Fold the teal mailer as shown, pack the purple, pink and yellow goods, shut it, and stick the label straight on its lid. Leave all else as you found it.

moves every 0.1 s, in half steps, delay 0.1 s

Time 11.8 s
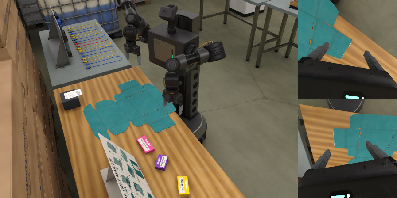C539 R459729640500600500569500428110e447636704 L518755538500600500569500428110e576672556

hold
R500496500 L500496500
R500490500e500490500 L500490500e500490500
R500478500e500478500 L500478500e500478500
R500468500e499466498 L501468502e500468500
R501460502e500460500 L501460502e500460500
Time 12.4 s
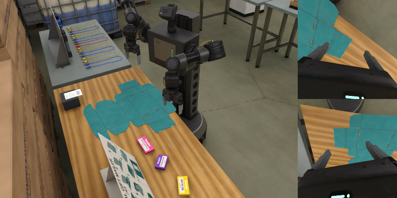C539 R459725640500600500569500428110e447632704 L518752538500600500569500428110e576668556

R501452502e501456502 L500452500e501454502
R500446500e502454506 L500446500e500450503
R500450500e501456502 L500450500e500454503
R498456501e500458500 L500456500e500458500
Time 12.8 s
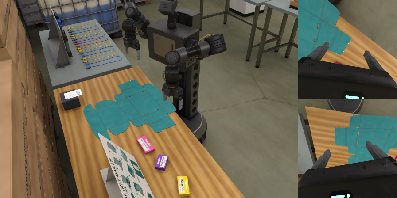C539 R459716640500600500569500428110e448625705 L518743538500600500569500428110e576660556

R498460501e500458500 L498460501e500460500
R500458500e500458500 L500458500e500458500
R500460500e500458500 L500458500e500458500
R501458502e500458500 L500456500e500458500
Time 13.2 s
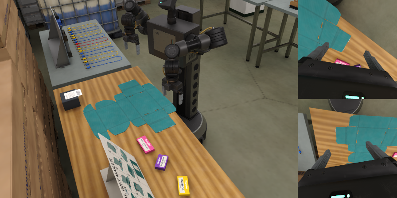C539 R459706640500600500569500428110e448614705 L518733538500600500569500428110e576649556

R501458502e500458500 L498458501e500458500
R500456500e500458500 L500458500e500456500
R500460500e499458498 L500460500e500458500
R500458500e500458500 L500458500e500458500
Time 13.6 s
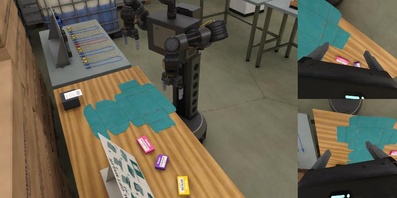C539 R459698640500600500569500428110e448607705 L518725538500600500569500428110e576642556

R500460500e500458500 L500460500e500460500
R498460501e500458500 L501458502e500460500
R498458501e500458500 L501458502e500458500
R500458500e499458498 L500458500e500458500
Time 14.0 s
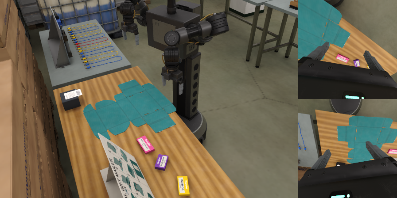C539 R459690640500600500569500428110e448599705 L518716538500600500569500428110e576634556

R500456500e500456500 L500456500e500458500
R500458500e500456500 L498458501e500458500
R500458500e500458500 L498458501e500458500
R501458502e500458500 L500458500e500458500
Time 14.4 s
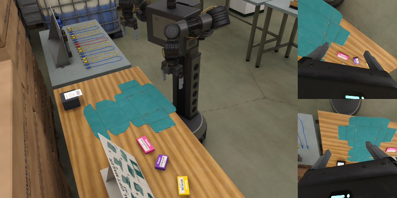C539 R459680640500600500569500428110e448588705 L518706538500600500569500428110e576623556

R501462502e497458497 L500462500e500460497
R500472500e495462494 L500472500e499466496
R500484500e496476495 L500484500e500478497
hold
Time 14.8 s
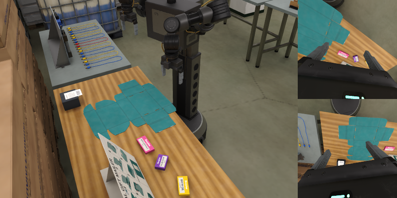C539 R459673640500600500569500428110e447580704 L518699538500600500569500428110e576616556

hold
hold
hold
hold
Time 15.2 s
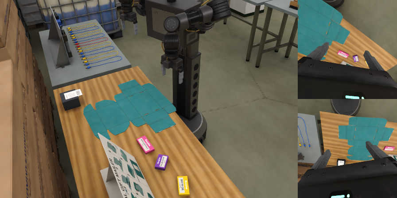C539 R459673640500600500569500428110e447580704 L518699538500600500569500428110e576616556

hold
B500500498
B500500492
B500500484
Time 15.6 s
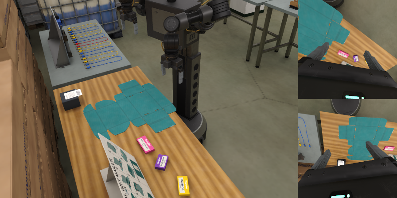C539 R459673641500600500569500428110e447580704 L518699538500600500569500428110e576616556

B500500475
R497500503 L497498503 B499500468
B499500462
L497498503 B499500456
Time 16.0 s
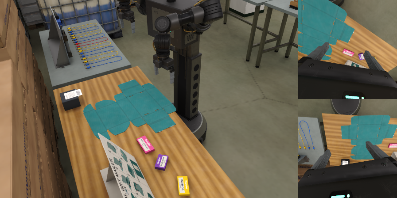C539 R454673647500600500563500422110e448580711 L505699541500600500563500422110e566616554

B500500449
R498500501 B499500443
R497500503 B499500438
B499500434
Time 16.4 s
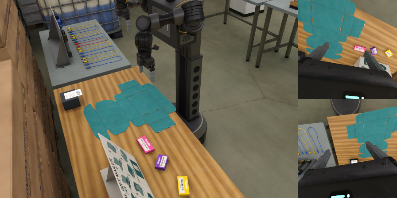C539 R448673661500600500550500413110e452580724 L481699548500600500550500413110e545616551

L500498503 B499500428
B499500426
B499500422
B499500419
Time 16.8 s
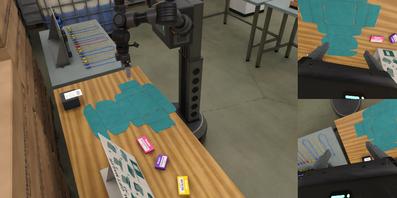C539 R443673685500600500527500404110e463580747 L446699567500600500527500404110e506616555

B499500418
B499500417
B499500417
B498500416
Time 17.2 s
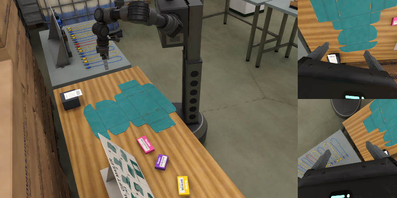C539 R443673707500600500505500400110e474580760 L421699591500600500505500400110e480615564

B498500417
B499500420
B499500423
B499500426
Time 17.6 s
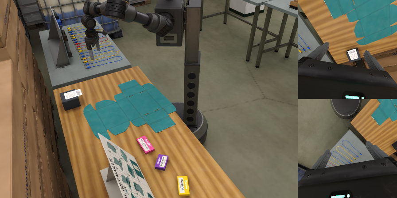C539 R449673730500600500480500402110e493580775 L399699623500600500480500402110e450615583

L500500500 B499500429
B499500434
B499500438
B499500445
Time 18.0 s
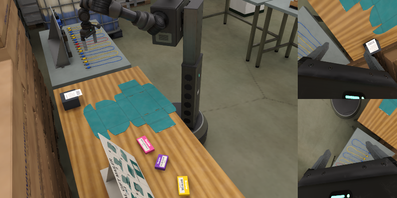C539 R459673748500600500460500408110e512580783 L387699655500600500460500408110e428616605

B499500449
L500500497 B500500456
B500500463
L500500497 B499500471
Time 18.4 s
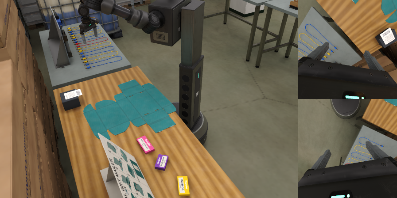C539 R469673761500600500446500416110e528580786 L383699679500600500446500416110e413616627

B499500478
R500498497 B500500485
R499498496 L502500496 B500500492
B498500500
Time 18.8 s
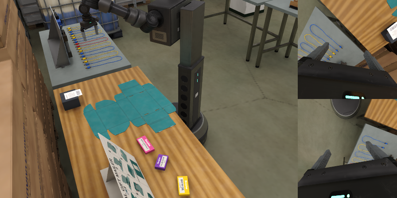C539 R472673764500600500442500419110e532580787 L383699687500600500442500419110e410616632

L499500498 B491500508
B482500517
B472499525
L509494492 B464499533
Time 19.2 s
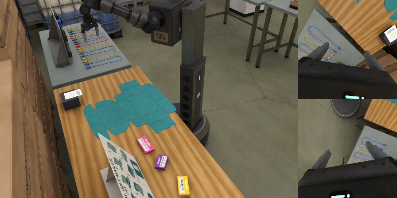C539 R474673757501600500445500416110e534580782 L388700676500600500446500416110e419616623

B457499538
R505498496 L506498495 B451498543
B444497550
B439497553
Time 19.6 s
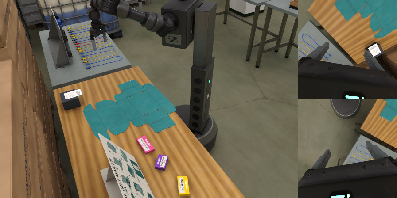C539 R483673739500600500455500411110e539580773 L407699648500600500455500410110e439616603

B435497556
L506496498 B433496558
B432496561
R501500502 B432496559
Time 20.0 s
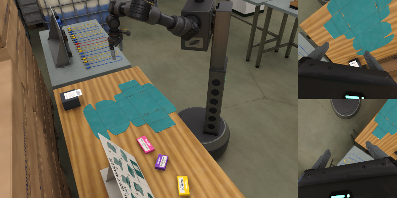C539 R504672710500600500474500403110e553580753 L448699606500600501474500403110e493616566

B431496559
B434496557
B438497554
B442497550
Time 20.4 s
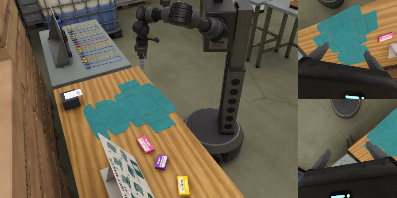C539 R528672688500600500492500400110e568580740 L490699576500600501492500400110e542616545

B448497545
B456498539
B462498532
B470499525
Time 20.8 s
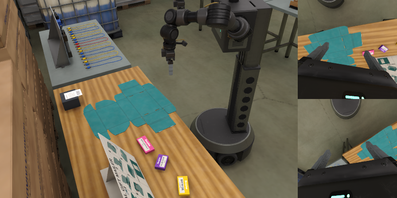C539 R544672677500600500503500400110e577580733 L520699561499600500503500400110e571616536

L497500503 B479499517
R495500504 L494500505 B488499510
B498499507
B510499511
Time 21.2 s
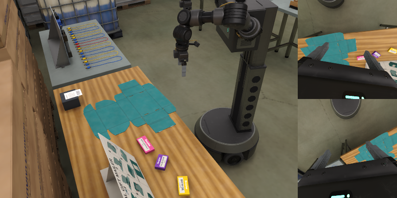C539 R552672674500600500507500400110e583580730 L533699557499600500507500400110e588616534

B523500524
L495504497 B536501540
R493504492 L495506491 B546502550
L496506490 B554503555
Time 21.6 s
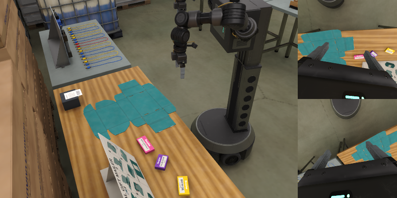C539 R540672667500600500515500401110e571580726 L529698549499600500515500401110e586615530

B559503560
R499500498 B561504561
B561504561
B559504558
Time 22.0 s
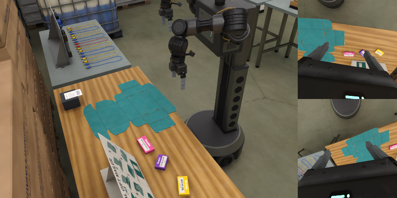C539 R512673640500600500534500406110e528580702 L526699522500600500534500406110e586616514

B551503549
B544503542
B532502530
B519501517
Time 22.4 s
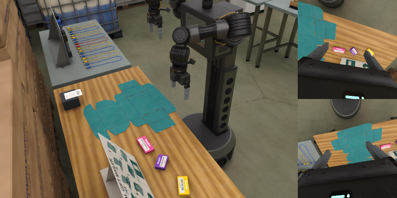C539 R498673620500600500545500411110e509580687 L526700505500600501545500411110e587616507

R506496510 L502494509
hold
hold
hold
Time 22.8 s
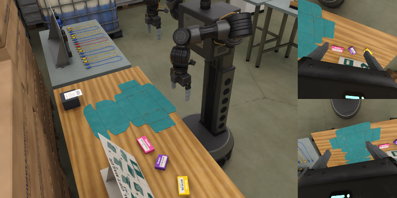C539 R497672619500600500547500412110e504580683 L526699504500600500547500412110e586616504

hold
R496528493500540500500e460522490
R499552493499580498500
R500564494499598498500
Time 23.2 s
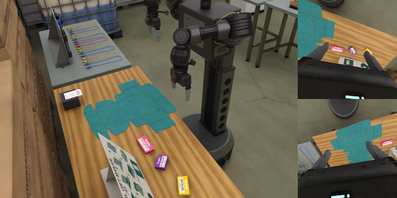C539 R497678617500600500520500402110e497584681 L526699503500600500547500412110e586616504

R499562493497600500500
R501564492497602500500e464532468
R502564490499602498500e467534465
R501566492499602498500e468536464
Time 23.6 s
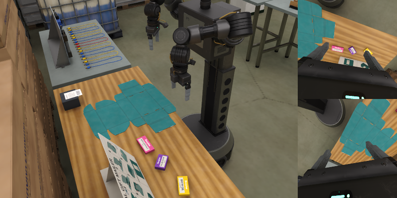C539 R497691616500600498450499413110e489591674 L526699504500600500547500412110e586615504

R499564493499600498500
R498564491497600500500
R499564493497600500500
R501566492497600500500e476542460
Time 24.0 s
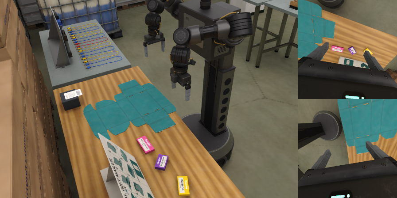C539 R497703614499600498409498459110e483597669 L526699504500600500547500412110e586615504

R499564490499600498500e480542459
R499564490499602498500e480546459
R499564493497602500500e480550462
R499566493497602500500e480554462
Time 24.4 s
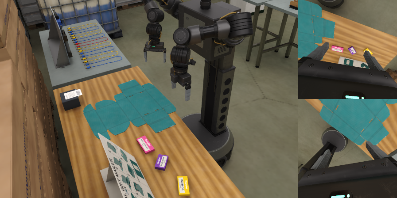C539 R496717612498600497405499530110e478607660 L526699503500600500547500412110e586615504

R499566493497600500500e481556463
R501566492497600500500e481558463
R499566490496600501500e482560465
R498566491494602500500e485560468
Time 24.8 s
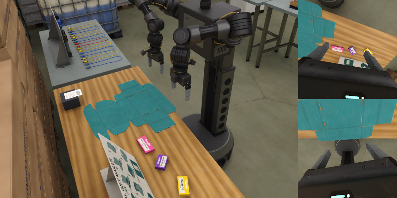C539 R496730610497600498448500585110e474618653 L526699504500600500547500412110e586616504

R499568493496602498500
R499568493496602498500
R499568493494600500500
R499566490494600500500e490566477
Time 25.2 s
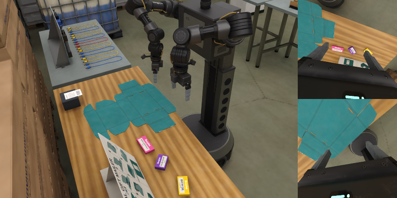C539 R496745609495600497518503598110e471632647 L526699504500600500547500412110e586615504

R501566492493600498500e493566480
R499566490493600498500e494572481
R499564493494594500500e492568488
R499540496497560500500
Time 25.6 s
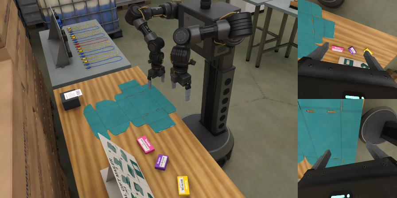C539 R496760606494600497583507556110e468650642 L526699504500600500547500412110e586615504

R502516499
hold
R501498502500500500500
hold
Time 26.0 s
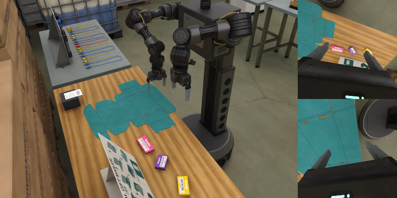C539 R496762606494600497588507547110e468652641 L526699504500600500547500412110e586616504

hold
R500500500
L502500499
L507500496501504502500
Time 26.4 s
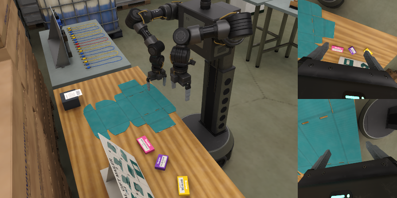C539 R496762606494600497588507547110e468652641 L526699504500600500547500412110e586616504

L515498492503506503500e521498497
L519500488505508503500e529496496
L525500486507510505500e536498495
L528502483507512508500e544502493
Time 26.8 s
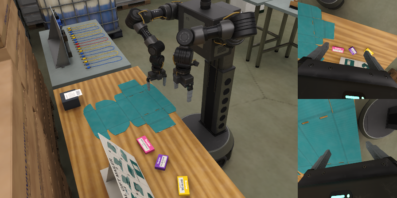C539 R496762606494600497588507547110e468652641 L529699502498600503542504410110e590615504

L534504484509516511500e553504493
L538504485512520511500e558506494
L542508487512522514500e563510493
L542512490513524515500e568514493
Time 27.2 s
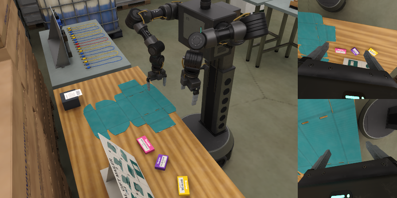C539 R496762606494600497588507547110e468652641 L536700498492599511530513406110e601616502

L543516494514528519500e574522493
L543520500515530524500e577530494
L539524508517534528500e580536494
L536528516519536534500e577544494
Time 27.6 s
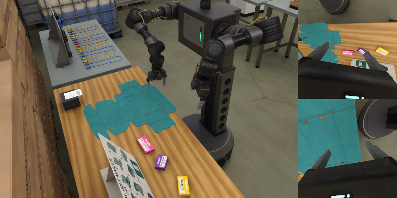C539 R496762606494600497588507547110e468652641 L545704497480595524508526404110e616621501

L529532527519540539500e577556494
L522534537517542544500e571564493
L512534550515546551500e567572494
L503532561516546558500e558586494
